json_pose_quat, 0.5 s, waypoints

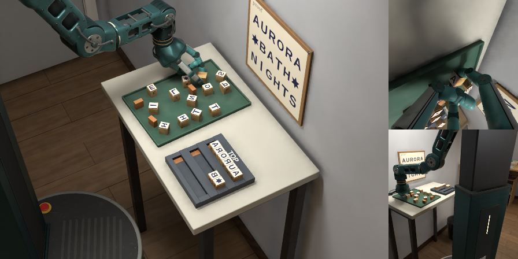R 480 220 19, 62 -16 -77, 74 -20 64, 32, tips 0 30 107, 19 11 156, -19 11 156. Base. Camera 391 -1190 1357, 4 67 -74, 100 -8 -2
{"arm": {"position": [0.480, 0.220, 0.019], "rotation": [0.270, 0.746, 0.572, 0.209], "gripper": 0.032, "thumb": [0.000, 0.030, 0.107], "index": [0.019, 0.011, 0.156], "middle": [-0.019, 0.011, 0.156]}, "base": [0.000, 0.000, 0.000]}

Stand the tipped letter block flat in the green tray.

{"arm": {"position": [0.480, 0.219, 0.029], "rotation": [0.270, 0.746, 0.572, 0.207], "gripper": 0.017, "index": [0.006, 0.004, 0.152], "middle": [-0.007, 0.004, 0.153]}}
